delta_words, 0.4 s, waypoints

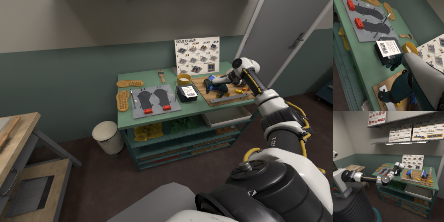R 303 478 600, 0 100 0, -80 0 60, 63, tips 15 8 124, 24 86 125, 6 86 125, -10 40 66, -21 39 60. Base. Head -30 45. Camera 601, 1 73 68, 100 -1 0

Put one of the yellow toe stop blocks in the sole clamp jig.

R right 0 close 1t500499500i500501500m500501500r500501500l500500500 B498427500 E501500
